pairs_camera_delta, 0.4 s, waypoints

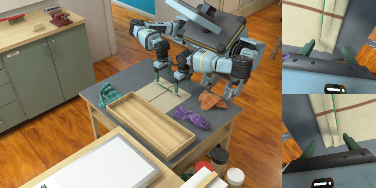R 139 -108 1728, 8 80 60, -76 44 -48, 88. L 243 -39 1630, 4 77 64, 76 -43 48, 88. Base. Camera 1890, -6 -79 -62

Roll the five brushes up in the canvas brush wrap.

R: position x=+20 y=+2 z=+15 rotation rx=-1.4 ry=+1.0 rz=-1.1 grip=-5 | L: position x=+14 y=-1 z=+20 rotation rx=+1.2 ry=-0.7 rz=+0.7 grip=-4 | base forward=+0 left=+0 turn_left=+0.0
